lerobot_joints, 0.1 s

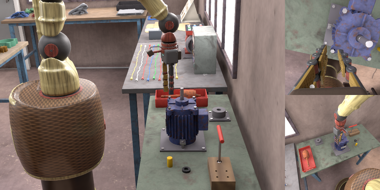R joints 10 5 32 107 0 37 -11, 488 -78 220, -1 0 -100, 2 -100 0, 26. Torso joints 258. Base. Camera 153 -1464 796, 14 91 -39, 98 -18 -5
{"j1.pos": 9.8, "j2.pos": 4.7, "j3.pos": 31.6, "j4.pos": 107.4, "j5.pos": 0.1, "j6.pos": 36.6, "j7.pos": -11.1, "grip.pos": 20, "t1.pos": 258.1, "forward.pos": 0.0, "left.pos": 0.0, "turn_left.pos": 0.0}

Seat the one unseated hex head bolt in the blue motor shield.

{"j1.pos": 9.8, "j2.pos": 4.8, "j3.pos": 31.6, "j4.pos": 107.3, "j5.pos": 0.1, "j6.pos": 36.6, "j7.pos": -6.0, "grip.pos": 20, "t1.pos": 258.1, "forward.pos": 0.2, "left.pos": 0.1, "turn_left.pos": 0.0}
